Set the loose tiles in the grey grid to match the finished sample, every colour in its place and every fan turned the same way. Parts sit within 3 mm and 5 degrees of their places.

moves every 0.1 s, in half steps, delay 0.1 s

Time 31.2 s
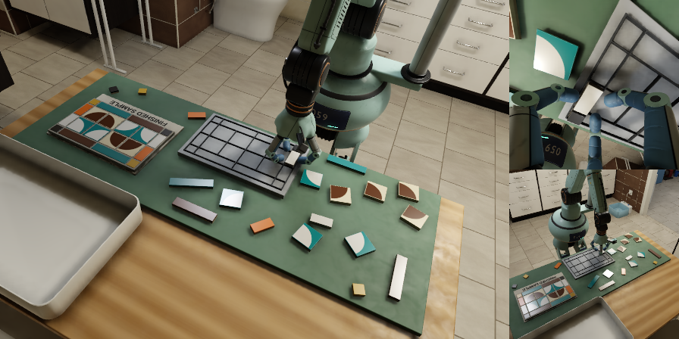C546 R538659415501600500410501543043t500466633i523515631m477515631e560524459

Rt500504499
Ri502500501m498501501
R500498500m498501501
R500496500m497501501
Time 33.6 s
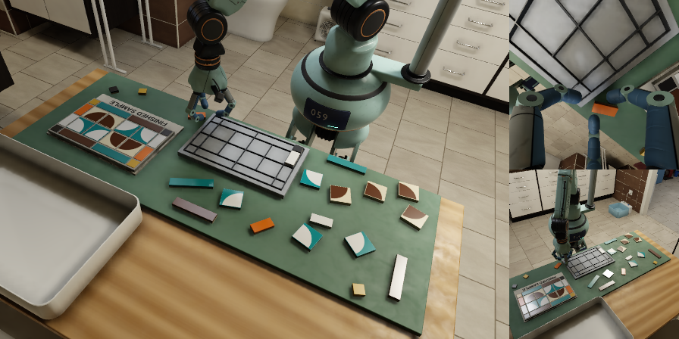C546 R482654447501600500401501512040t500472632i525514633m476514632e536528472

R398500560501484502500
R398500560501484502500
R393500563501484502500
R397502561501484502500
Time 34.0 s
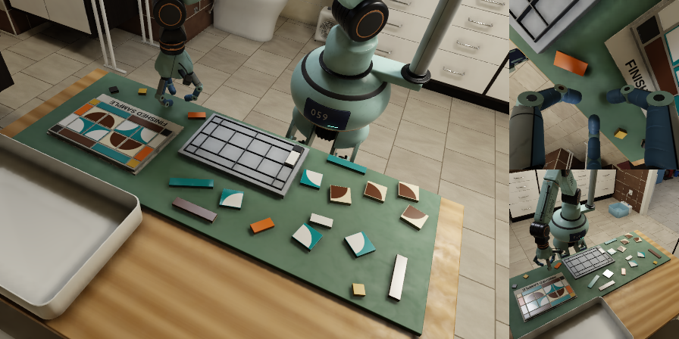C546 R457654462501600500400501497040t500472632i525514633m476514632e520538479

R405502556501484502500
R419506548499484503500
R444518535499488503500
R466526521501494502500
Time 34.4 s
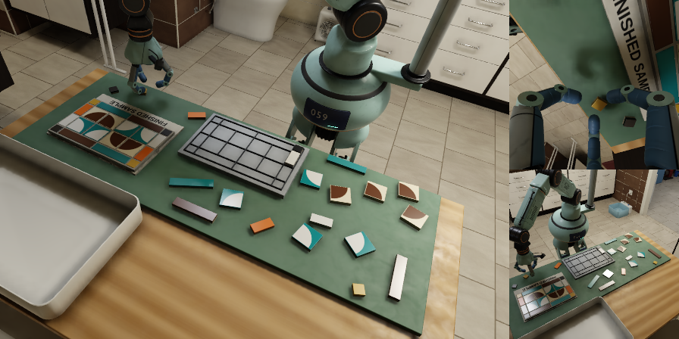C546 R439655473501600500401501486040t500472632i525514633m476514632e511546483

R485518507
hold
R500500500
hold
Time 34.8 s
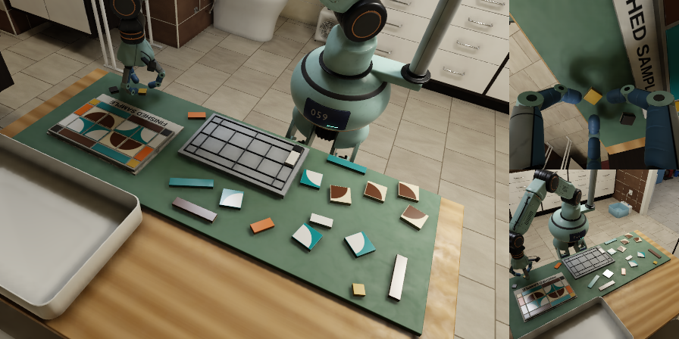C546 R434659476501600500401501483040t500472632i525514633m476514632e508551485

hold
R499504498500514500500
R496508498500526500500
R496516498500518500500
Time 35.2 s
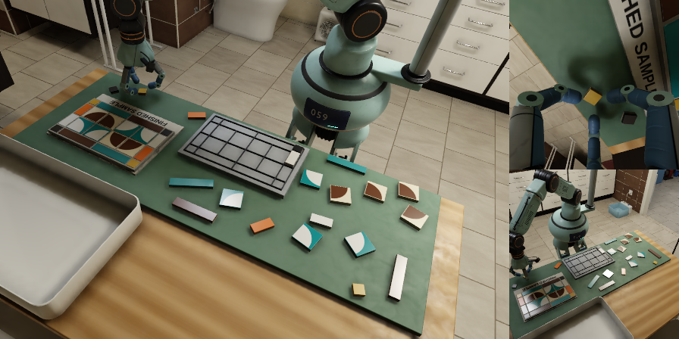C546 R434660475500600500400500493040t500472632i525514633m476514632e507551485

R499522498
R500520500
R500512500
R500506500
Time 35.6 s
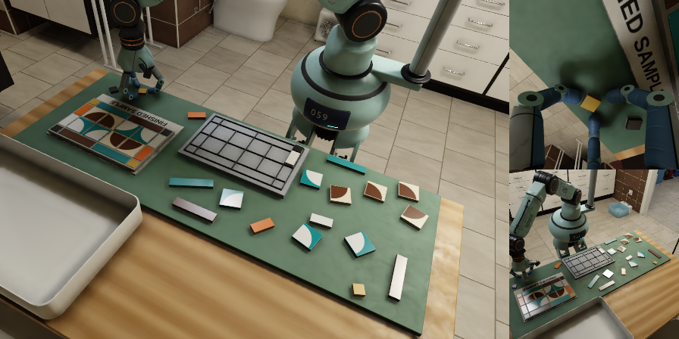C546 R434663475501600500400501495040t500472632i525514633m476514632e506553484

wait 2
R500498500t500505500i496498500m504498500
hold
R500498500i495498500
Rt500503500i496498500m504498500
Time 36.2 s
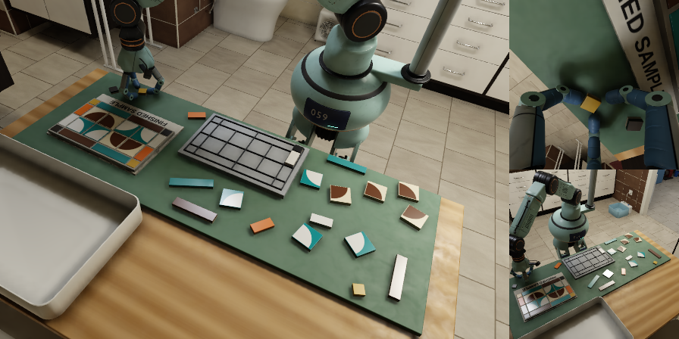C546 R434663475500600500400500495033t500476632i521512633m479512632e506553484

Rt500503500i496497500m504498500
Ri496497500
Rt500503500i496497500m504498500
Rt500499500i499500500m500499500
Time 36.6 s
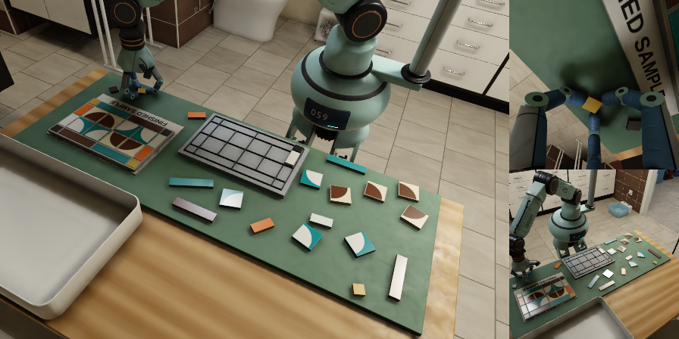C546 R434663475500600500400500495026t500479633i518510633m482511632e506553484

Rt500502498i495498497m504497497
Rt500505496i491495493m508495494
Rt500508495i489494492m511494493
Rt500507496m510495494
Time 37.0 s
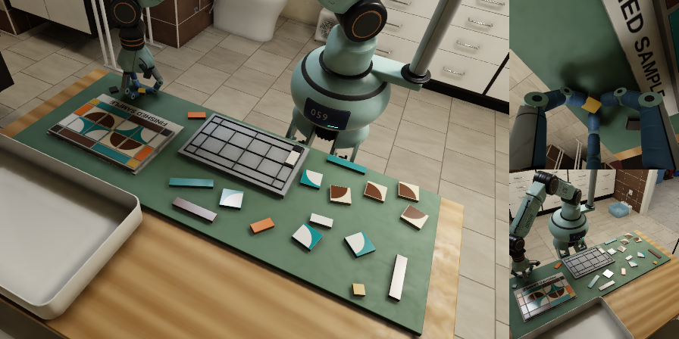C546 R434663475500600500400500495023t500479632i516509632m483509632e506553484

Rt500506497i491495495
hold
hold
R500494500i491495494
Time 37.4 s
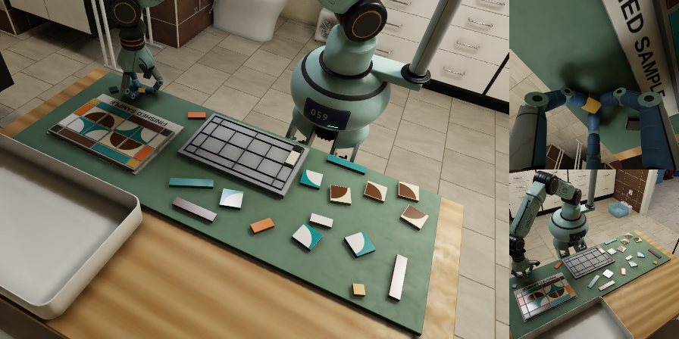C546 R434663475500600500400500495023t500480631i516509632m483509631e506553484

R500488500
R501482502
R503476501500502500500
R511466495499504503500
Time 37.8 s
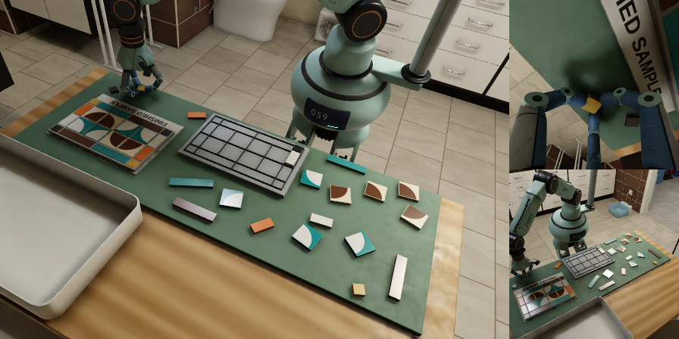C546 R434660475500600500400500495022t500480631i516509632m483509631e508551485

R525462487499506503500
R550470474498512504500
R571482463497518507500
R589492454497522507500
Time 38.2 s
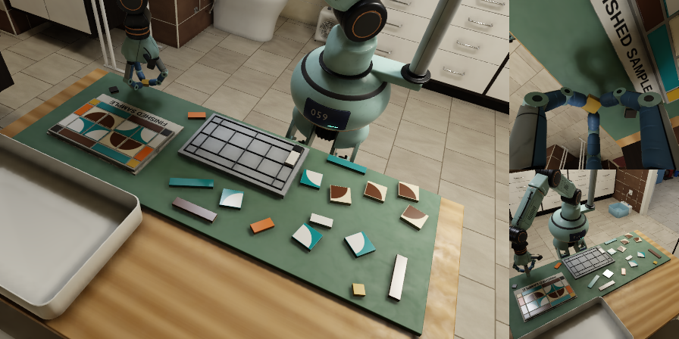C546 R439654472498600499400498501022t500480631i516509632m483509631e513544483

R599496451495522508500
R602500452495522508500
R605500449495522508500
R602500449494522506500
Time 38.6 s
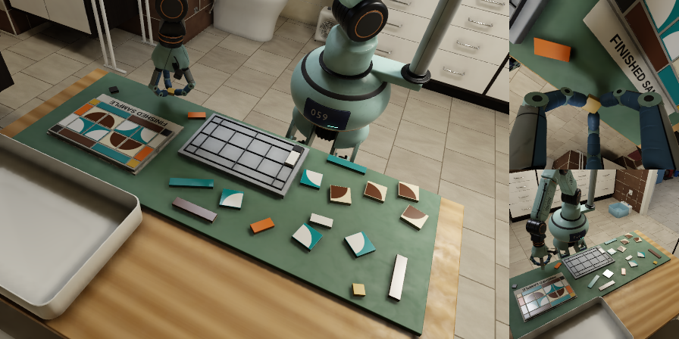C546 R463653461490599497402491520022t500480631i516509632m483509631e532529478

R599500451493522507500
R594502454493522507500
R583502459493520504500
R557510470495514503500
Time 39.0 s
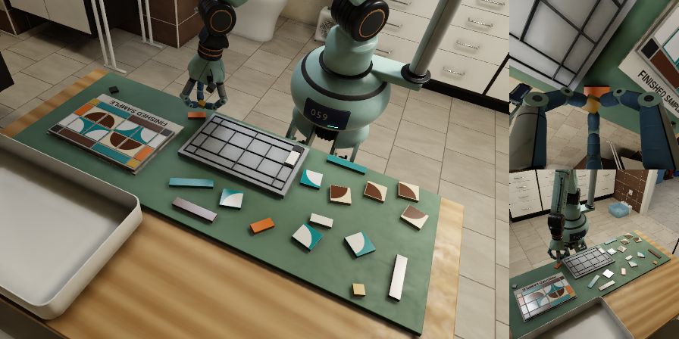C546 R484653450483598494408487536022t500480631i516509632m483509631e545522475

R534516484498508501500
R515512493499504498500
hold
hold
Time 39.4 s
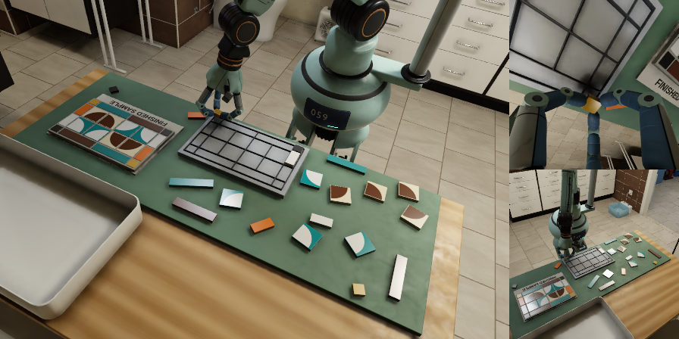C546 R490655447482598494410486542022t500480631i516509632m483509631e546522474

R500500500
R499502498
R496508498
R494516499500502500500
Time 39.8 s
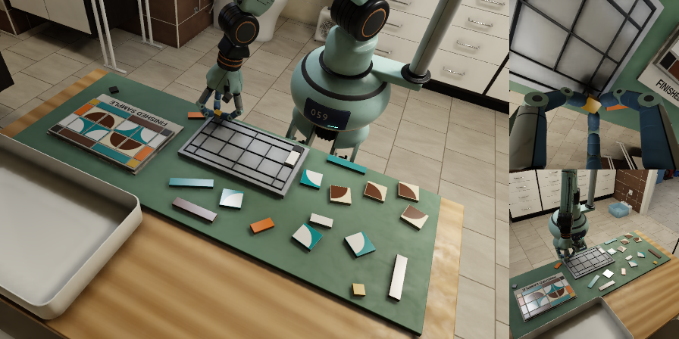C546 R490656447483598494410487542022t500480631i516509632m483509631e546522474

R494516499
R497512499
R502504499
R506500501
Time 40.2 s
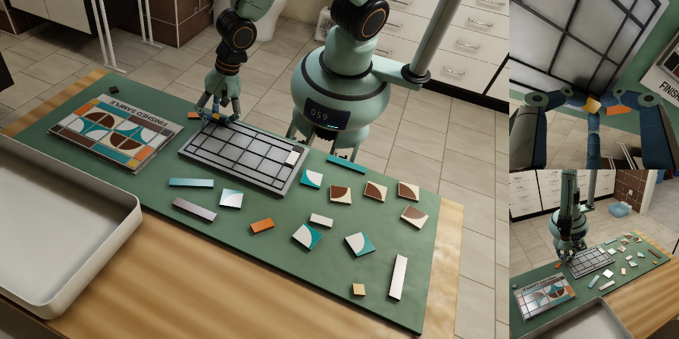C546 R489659447483598494410487543022t500480631i516509632m483509631e544524472

R507500503
R504502502502500496500
R500504500507500481500
R497504499512500467500
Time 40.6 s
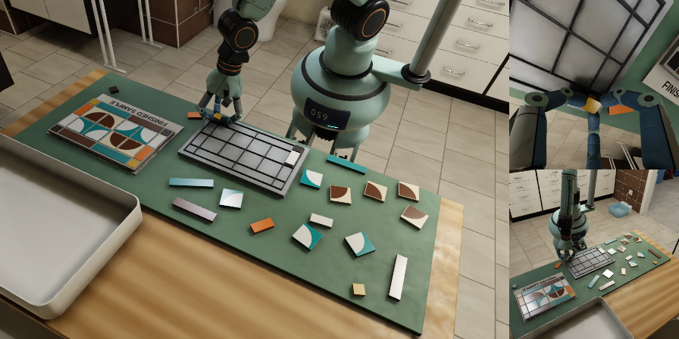C546 R490659447485599495410489542022t500480631i516509632m483509631e542525472

R497504499509500473500
hold
hold
hold
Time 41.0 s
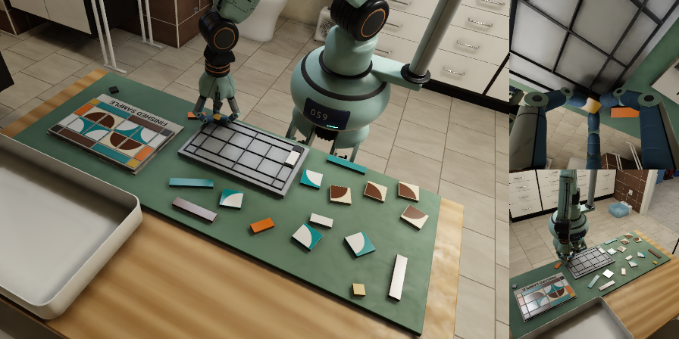C546 R490659447500600500409500542022t500480631i516508632m483509631e539527471

Rt500504498i492496495m507497496
Rt500501500i497499499m503499499
Rt500499500i501501500m499500500
Rt500497500i503502500m497502500
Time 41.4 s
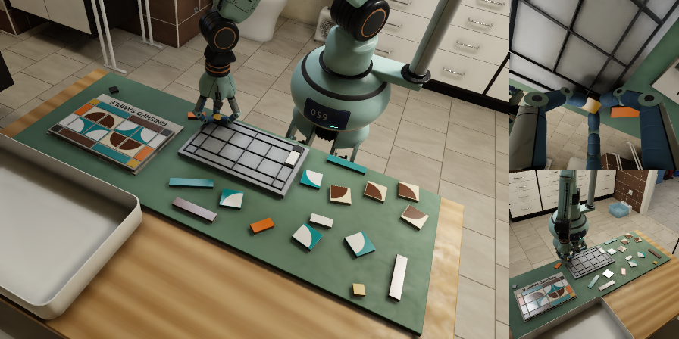C546 R491659447500600500409500542024t500479632i517509632m483510631e539527471

Rt500495500i504503500m496502500
Rt500492501i508505501m493504501
Rt500495501i508506501
Ri508506502m496502501
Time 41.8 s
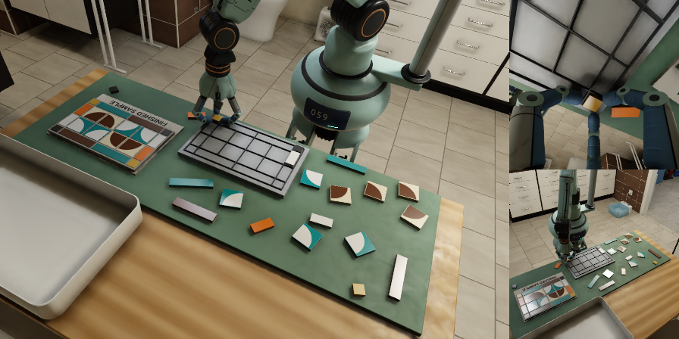C546 R491659447500600500409500542038t500472632i523513631m477513632e539527471

hold
Ri505503502
R500500500
R500498500i503502502
R500496500
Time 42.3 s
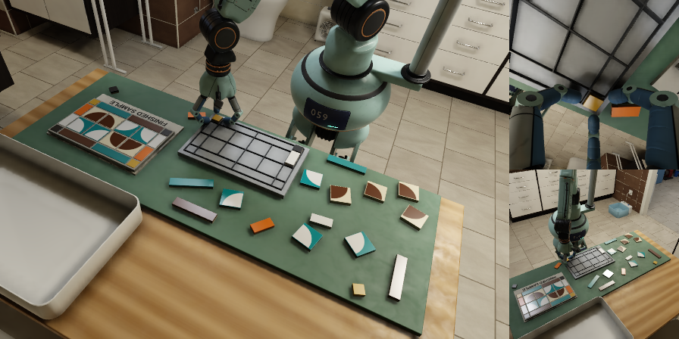C546 R491659447500600500409500542042t500472633i527516632m475514632e539527471

R497486499i501501502
R500480500i499499501
R500486500i497498499
R500496500
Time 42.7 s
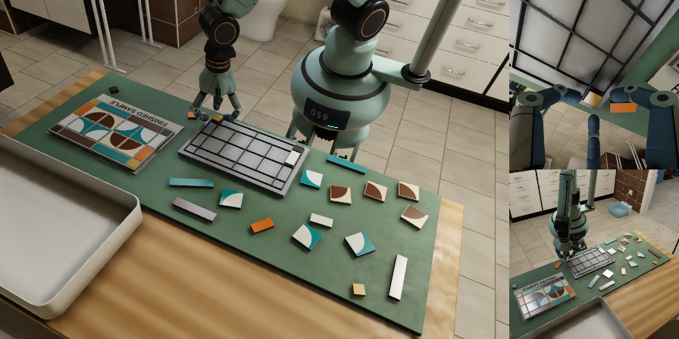C546 R491656447500600500409500542043t500472633i527516634m475514632e541526472

Ri497498499
R500500500
R498498501500502500500
R489494505500504500500
R471492511500506500500
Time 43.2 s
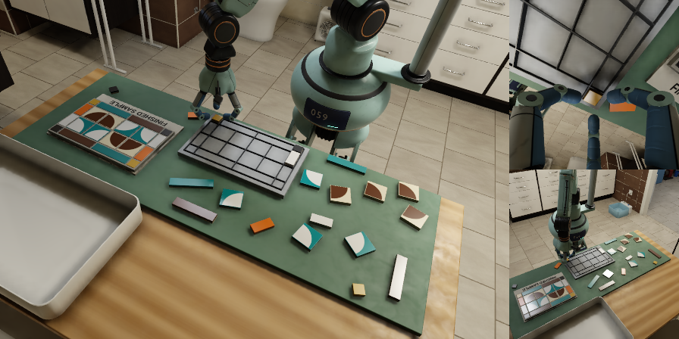C546 R490656447500600500409500543040t500472633i524514633m475514632e541526472

R444496520500514500500
R420500530500520500500
R401500537500522500500
R390500542500524500500
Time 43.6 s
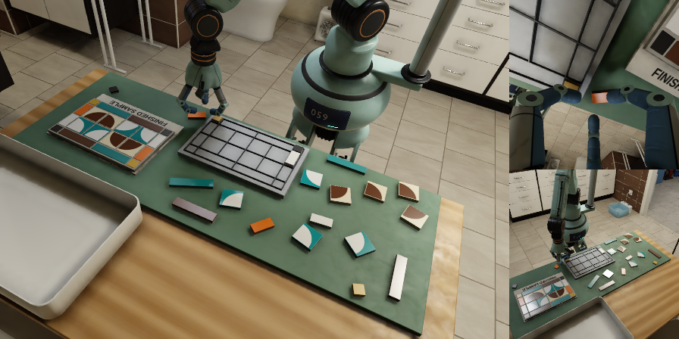C546 R479655451500600500414500551040t500472633i524514633m475514632e535529473

R386500544500524500500
R386500544501524502500
R384500543501524502500
R385500542499522503500
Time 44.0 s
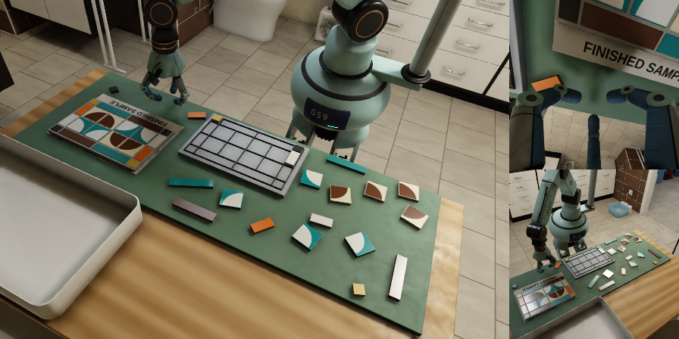C546 R454655461501600500425500566040t500472633i524514633m475514632e521538477

R385500542499522503500
R386500544501524502500
R394502542501524502500
R409506535499522503500
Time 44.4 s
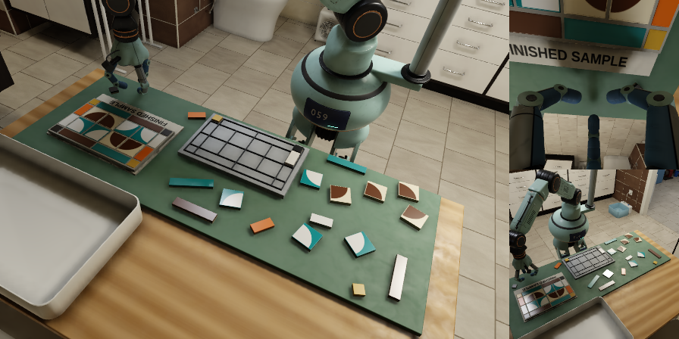C546 R427655471501600500439500579040t500472633i524514633m475514632e503558484

R435518524499516503500
R462526514501510502500
R482520504
hold
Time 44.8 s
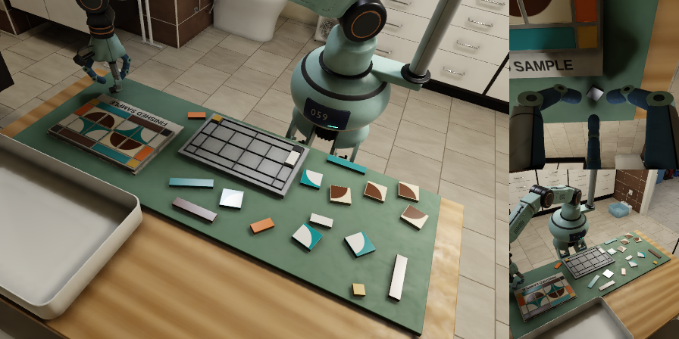C546 R414659476501600500448500585040t500472633i524514633m475514632e496571487

hold
hold
R500514500498496501500
R500526500498494501500
